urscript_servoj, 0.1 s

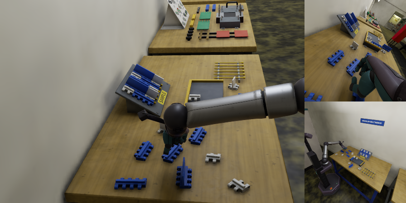R joints -42 50 -48 67 -6 69 106, 657 46 78, 22 -3 -97, -3 -100 3, 8, tips 17 31 107, 18 63 108, 7 44 74, -10 41 66, -21 39 60. Torso joints 530. Base. Camera 471 1023 766, 20 -87 -45, -98 -18 -8
servoj([-0.7394, 0.8649, -0.8365, 1.1780, -0.1064, 1.2121, 1.8488])
rq_move(234)
set_thumb([0.017, 0.031, 0.107])
set_index([0.018, 0.063, 0.108])
set_middle([0.007, 0.044, 0.074])
set_ring([-0.010, 0.041, 0.066])
set_little([-0.021, 0.039, 0.060])
set_torso([0.530])
set_base([0.000, 0.000, 0.0000])

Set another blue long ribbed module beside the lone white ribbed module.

servoj([-0.7266, 0.8877, -0.8275, 1.1298, -0.0978, 1.2326, 1.8501])
rq_move(233)
set_thumb([0.017, 0.031, 0.106])
set_middle([0.007, 0.044, 0.075])
set_ring([-0.010, 0.040, 0.065])
set_little([-0.021, 0.040, 0.060])
set_base([0.000, 0.000, -0.0001])
